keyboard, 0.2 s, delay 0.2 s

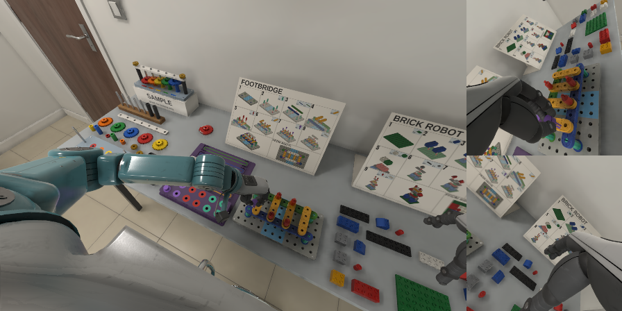R 413 416 104, 0 100 0, 43 0 90, 96, tips 15 -12 123, 21 106 124, 4 106 125. L 64 534 263, 7 100 3, -95 8 -32, 7, tips 14 -36 124, 25 -55 125, 7 -60 125. Base. Camera 669, 0 77 64, 100 0 0

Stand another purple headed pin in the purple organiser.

L> a52 f2 w16 x7 index 1 1 0
